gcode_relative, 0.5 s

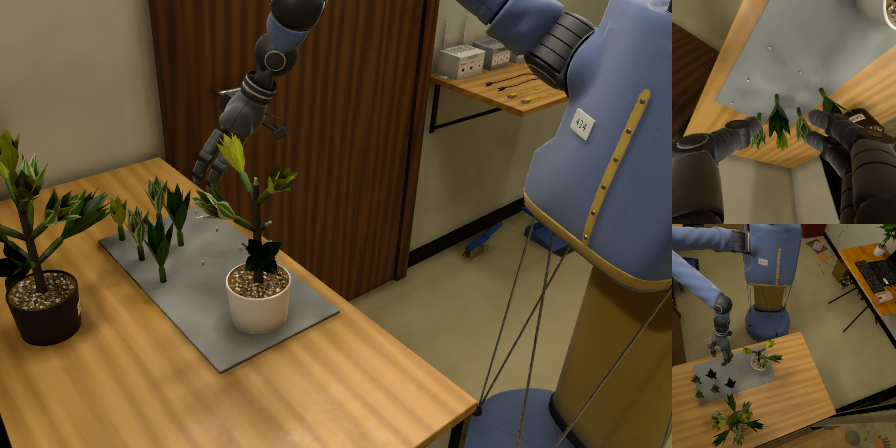R 817 -278 196, 42 -17 -89, 56 82 11, 58, tips 0 -41 177, 15 40 178, -15 40 178. Base. Camera 1019 827 772, -33 -78 -53, -93 36 4

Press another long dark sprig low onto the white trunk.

G91 G1 X8.1 Y-31.3 Z-76.1 A-8.5 B-4.6 C15.0 S57.9
